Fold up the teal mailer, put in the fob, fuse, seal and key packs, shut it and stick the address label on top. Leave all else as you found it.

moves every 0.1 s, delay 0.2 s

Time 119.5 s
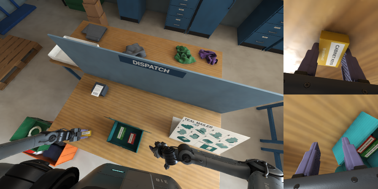C569 R518702223468594511414476455044e619618205 L375728243534594505485500599044e349588222 E510569

L500464500
L500475500
L501492500
hold
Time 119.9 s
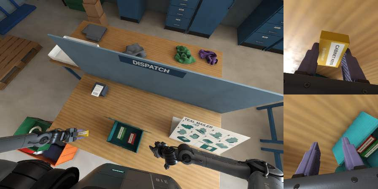C569 R518702223468594511414476455044e619618205 L375715243533594505485500599044e348575231 E510569

hold
L518482505500490500500
L537467508500479500500
L544474510500471500500
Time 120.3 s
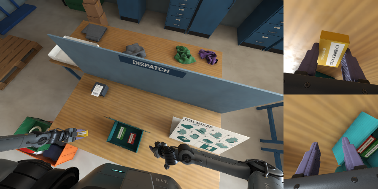C569 R518702223468594511414476455044e619618205 L376714243534594506483500599044e348573233 E510569

L543488510501466500500
L542494509501464500500
L541495509500464500500
L541496509500464499500
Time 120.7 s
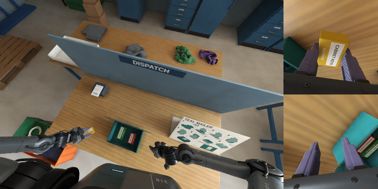C569 R518702223468594511414476455044e619618205 L392704247528594518446500584044e349567238 E510569

L542496507500466499500
L549497501500475500500
L557499494500485501500
L562501489
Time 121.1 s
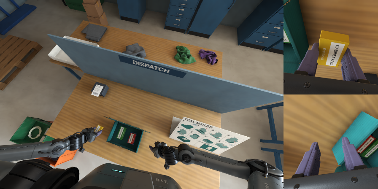C569 R518702223468594511414476455044e619618205 L413702250514594531408500540044e348579228 E510569

L564503486500498500500
L560510486
L553520487
L533532492
